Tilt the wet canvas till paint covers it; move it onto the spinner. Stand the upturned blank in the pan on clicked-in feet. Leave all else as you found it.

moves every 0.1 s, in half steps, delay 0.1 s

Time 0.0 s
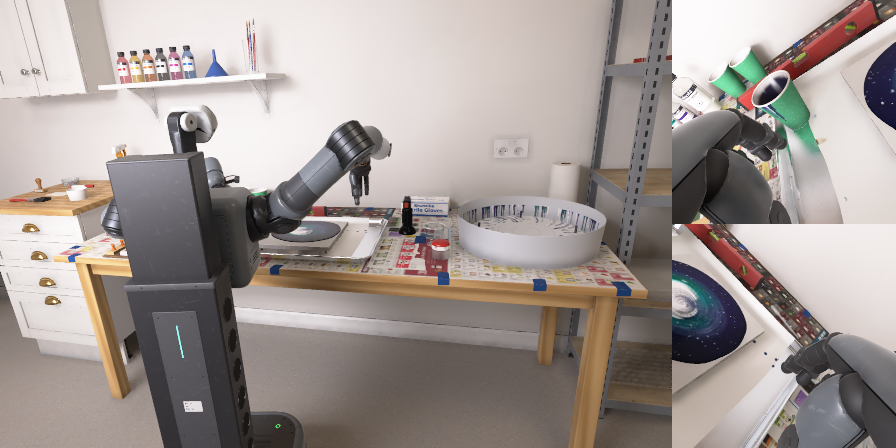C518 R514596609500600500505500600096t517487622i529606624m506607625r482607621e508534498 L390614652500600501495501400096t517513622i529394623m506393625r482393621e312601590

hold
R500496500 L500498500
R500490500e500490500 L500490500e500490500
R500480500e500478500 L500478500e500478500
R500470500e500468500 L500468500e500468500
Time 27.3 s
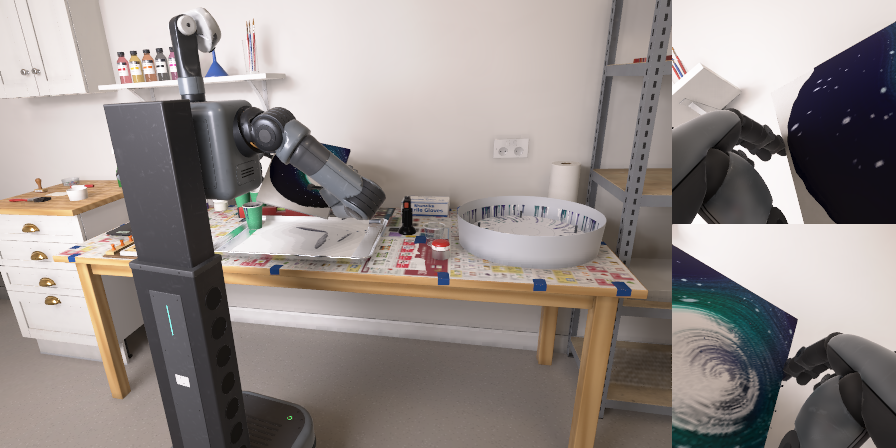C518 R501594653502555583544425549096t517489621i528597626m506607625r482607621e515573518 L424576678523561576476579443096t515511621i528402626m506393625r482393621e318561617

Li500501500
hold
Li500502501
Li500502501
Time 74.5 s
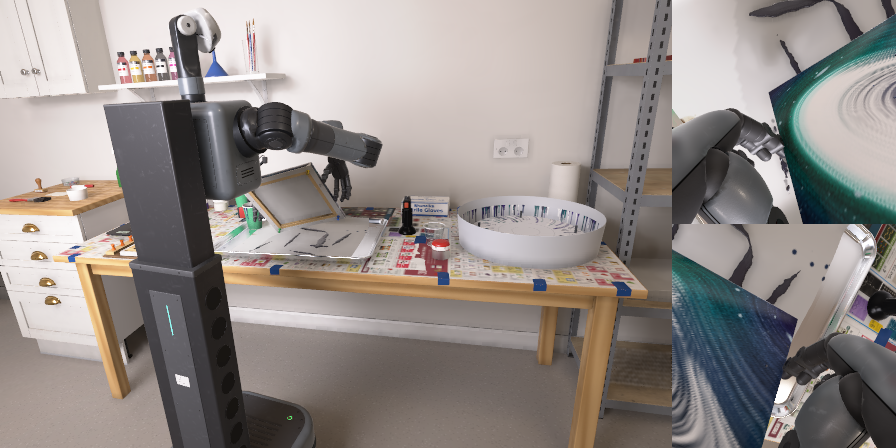C518 R492591625478561424545575548095t517492622i528599625m506607625r482607621e519548563 L415611650500555417475419447096t516511621i528404626m506393625r482393621e331547632

hold
Ri499493502
hold
hold
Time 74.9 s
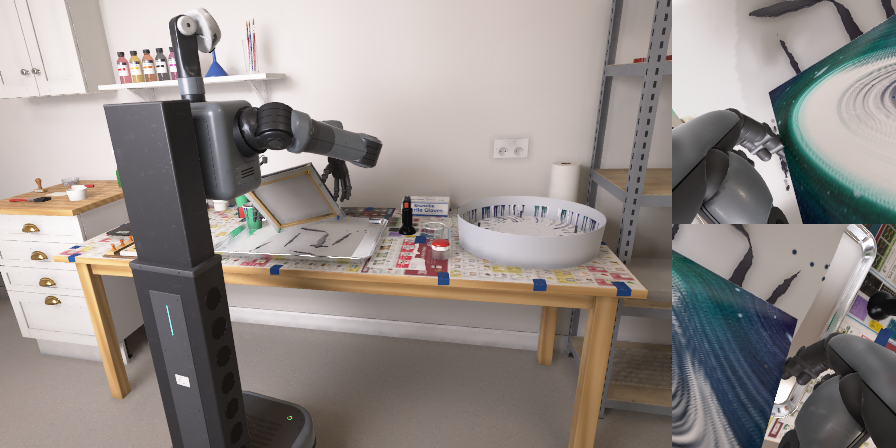C518 R492591625478562424545575548095t518491622i528598625m506607625r482607621e519548563 L415611650500555417475419447096t516511621i528404626m506393625r482393621e331547632

hold
hold
Ri499495501
hold
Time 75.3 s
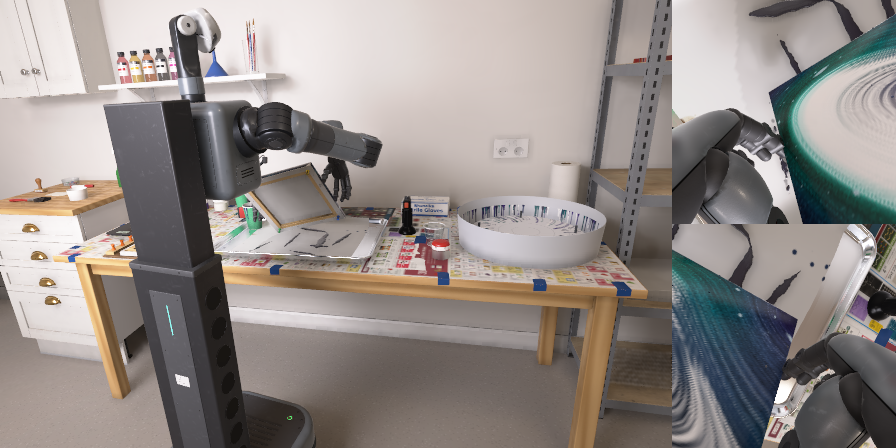C518 R492591625478562424545575548095t518491622i528598626m506607625r482607621e519548563 L415611650500555417475419447096t516511621i528405626m506393625r482393621e331547632

Ri500496500
Ri500497500
Ri500497500
Rt509499500
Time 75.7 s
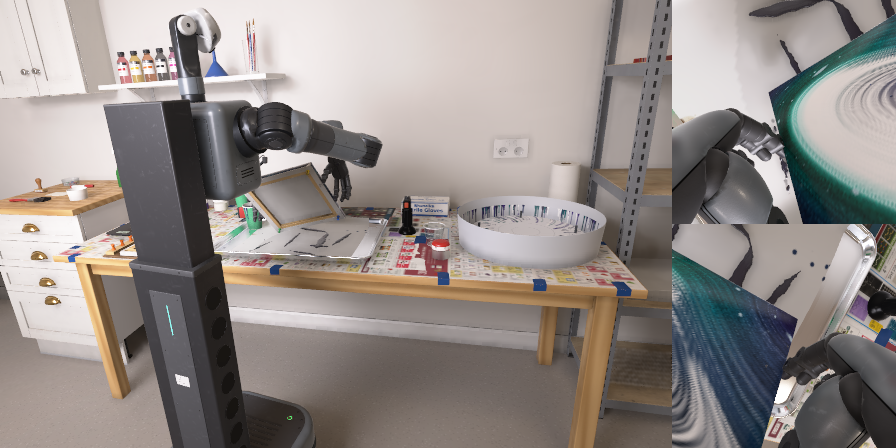C518 R492591625478561424545575548095t518492622i528599625m506607625r482607621e519548563 L415611650500555417475419447096t516511621i528404626m506393625r482393621e331547632

hold
hold
Ri499495502
Ri499494502
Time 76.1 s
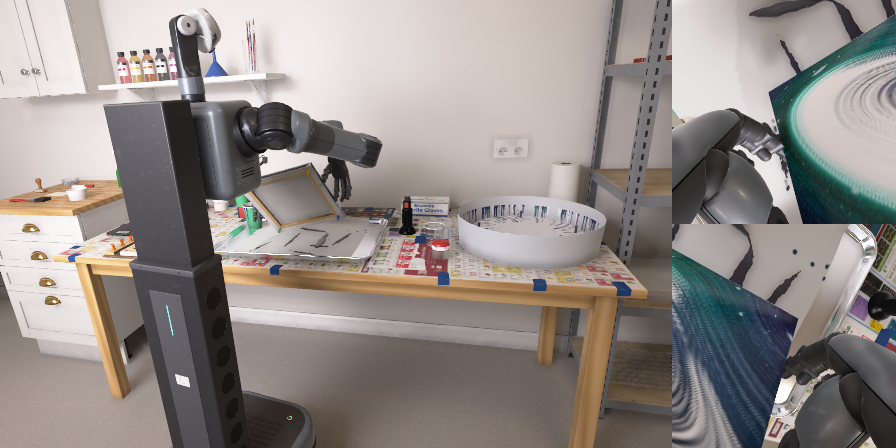C518 R492591625477561424545576548095t518492622i528599625m506607625r482607621e519548563 L415611650500555417475419446096t516511621i528404626m506393625r482393621e331547632

hold
hold
Ri500496501
Ri500497500
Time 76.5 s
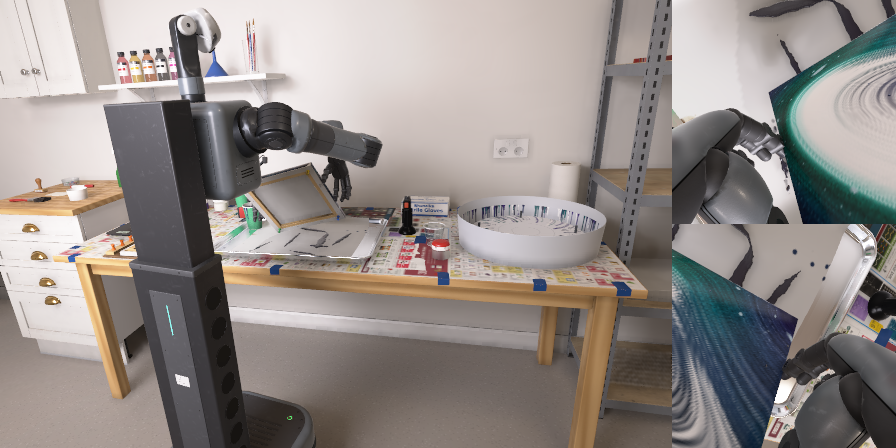C518 R492591625477561424545576548094t518492622i528598626m506607625r482607621e519548563 L415611650500555417475419446096t516511621i528404626m506393625r482393621e331547632

hold
Ri500498500
hold
hold
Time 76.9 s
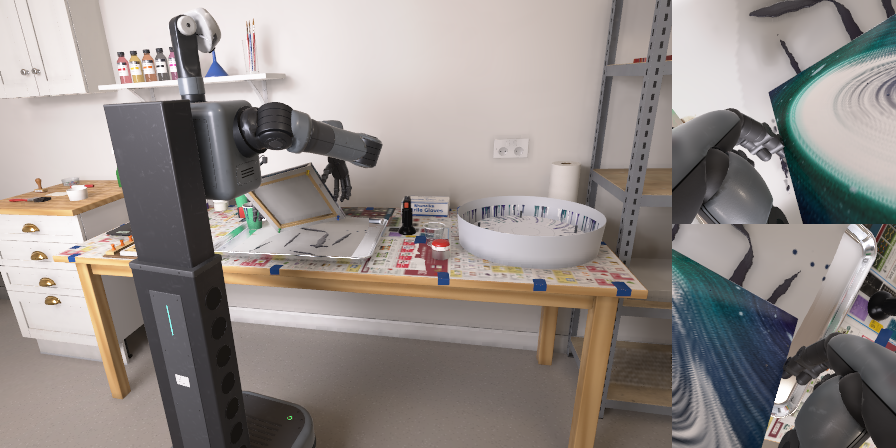C518 R492591625478561424545576548094t518492622i528599625m506607625r482607621e519548563 L415611650500555417475419446096t516511621i528404626m506393625r482393621e331547632

hold
Ri500496501
hold
hold
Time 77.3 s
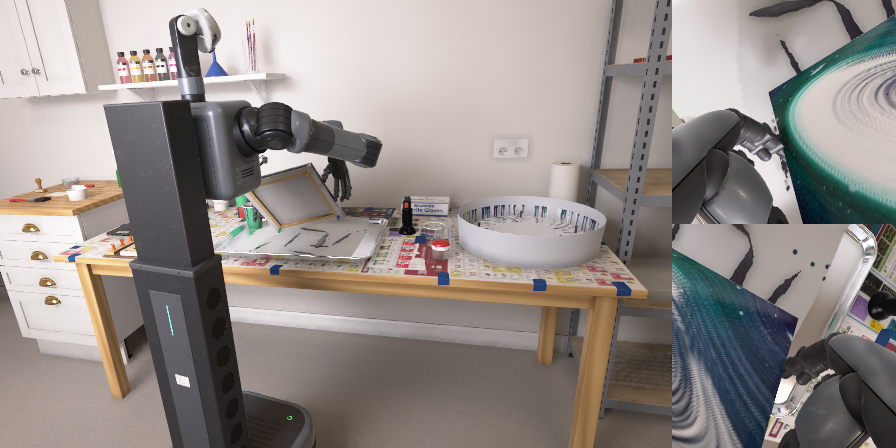C518 R492591625477561424544576548094t518492622i528600625m506607625r482607621e519548563 L415611650500555417475419446096t516511621i528404626m506393625r482393621e331547632

Ri500495501
hold
hold
hold
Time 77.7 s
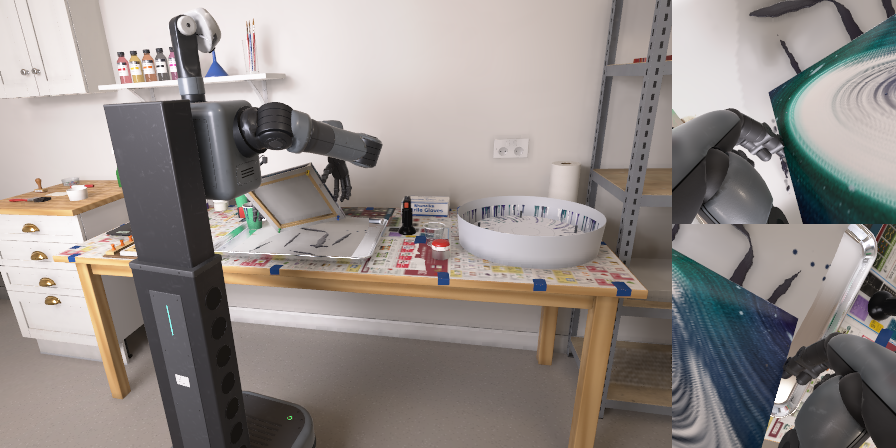C518 R492591625477561424544576548094t518492622i528599625m506607625r482607621e519548563 L415611650500555417475419446096t516511621i528404626m506393625r482393621e331547632

hold
Ri499495501
hold
Ri499494501
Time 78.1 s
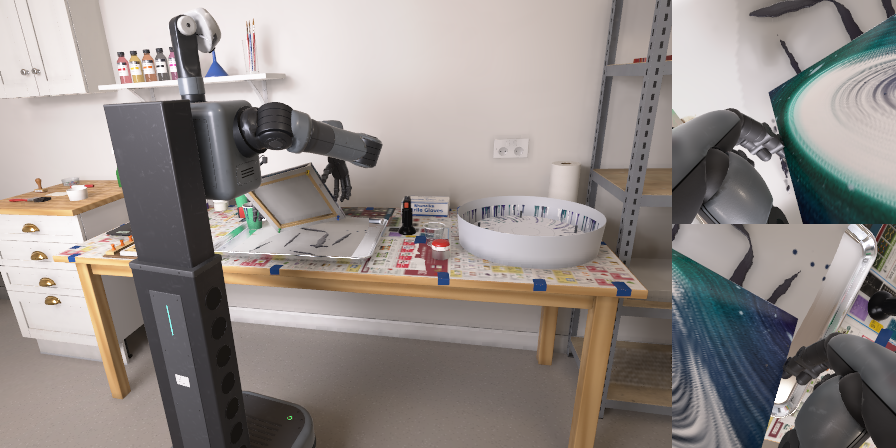C518 R492591625477561424544576548094t518492622i528599625m506607625r482607621e519548563 L415611650500555417475419446096t516511621i528404626m506393625r482393621e331547632

hold
hold
hold
Ri499494502
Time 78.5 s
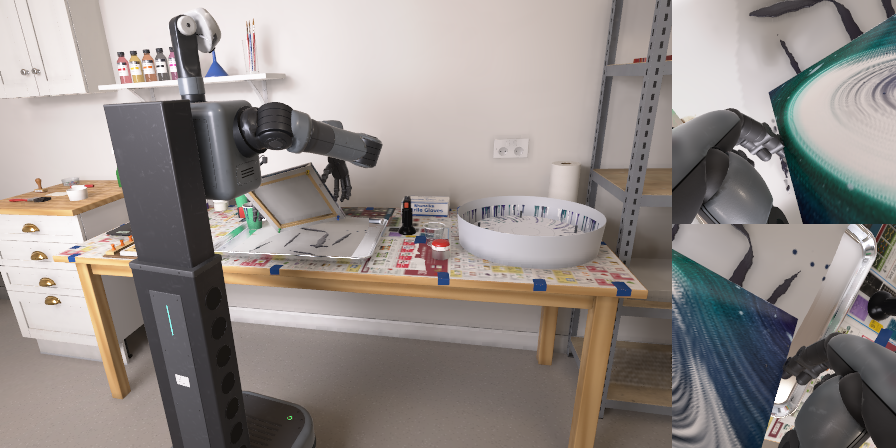C518 R492591625478561424545576548095t518492622i528599625m506607625r482607621e519548563 L415611650500555417475419446096t516511621i528404626m506393625r482393621e331547632

Ri499493502
hold
hold
Ri500495501
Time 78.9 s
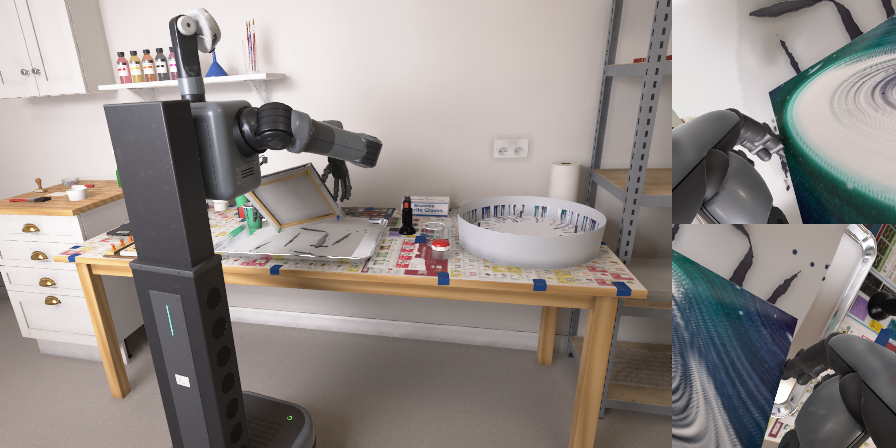C518 R492591625478561424545575548094t518492622i528598626m506607625r482607621e519548563 L415611650500555417475419447096t516511621i528405626m506393625r482393621e331547632

Ri500496500
Ri500497500
Ri500497500
hold
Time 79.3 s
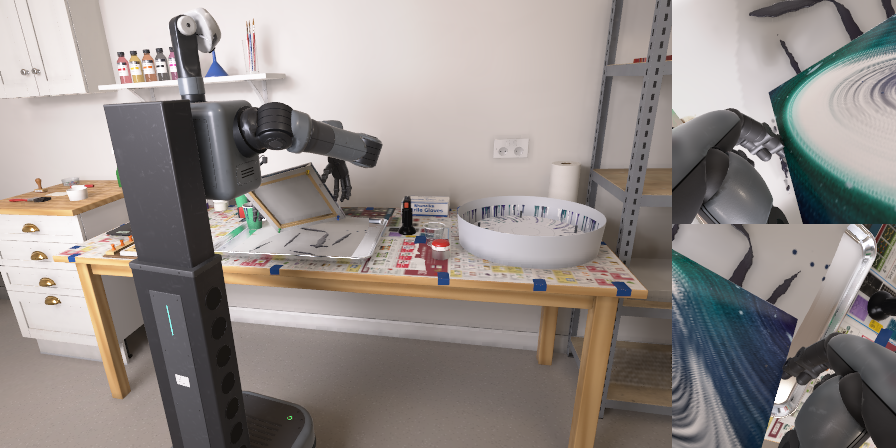C518 R492591625478561424545575548095t518492622i528599625m506607625r482607621e519548563 L415611650500555417475419447096t516511621i528404626m506393625r482393621e331547632

hold
hold
Ri499495501
hold
